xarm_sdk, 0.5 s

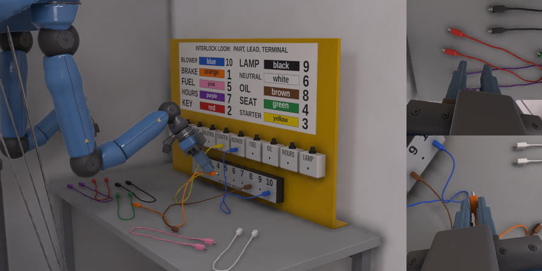R 528 -296 165, 40 -41 -82, -71 -70 0, 13. L 375 290 135, 25 -4 -97, -17 -98 0, 24. Base. Camera -450 -1723 596, 55 82 -18, 83 -56 -2
right.set_servo_cartesian([528.1, -296.1, 165.0, 179.8, -35.0, -45.2])
right.set_gripper_position(116)
left.set_servo_cartesian([375.0, 290.0, 135.0, -180.0, -14.7, -10.0])
left.set_gripper_position(221)
base.move(0.0, 0.0, 0.0)

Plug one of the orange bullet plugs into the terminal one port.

right.set_servo_cartesian([533.3, -139.6, 153.9, 180.1, -35.9, -27.1])
right.set_gripper_position(0)
left.set_servo_cartesian([374.8, 289.7, 135.2, -180.0, -14.7, -10.0])
base.move(0.2, -0.1, 0.0)
